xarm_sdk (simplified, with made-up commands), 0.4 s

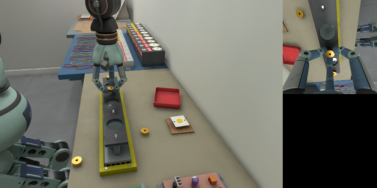R 313 -228 108, 0 0 -100, -57 82 0, 19, tips 0 -17 146, 15 9 146, -16 9 146. Base. Camera 142 -744 414, 41 75 -52, 88 -47 1
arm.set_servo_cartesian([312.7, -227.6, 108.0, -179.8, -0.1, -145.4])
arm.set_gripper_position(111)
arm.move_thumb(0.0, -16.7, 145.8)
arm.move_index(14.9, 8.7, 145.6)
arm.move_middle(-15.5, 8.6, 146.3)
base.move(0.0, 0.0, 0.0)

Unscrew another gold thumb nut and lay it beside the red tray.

arm.set_servo_cartesian([323.7, -229.0, 127.7, -179.7, -0.1, -143.4])
arm.set_gripper_position(22)
arm.move_thumb(0.0, -4.2, 139.9)
arm.move_index(-0.7, 1.4, 137.6)
arm.move_middle(1.6, -1.4, 137.0)
base.move(-0.1, 0.1, 0.0)
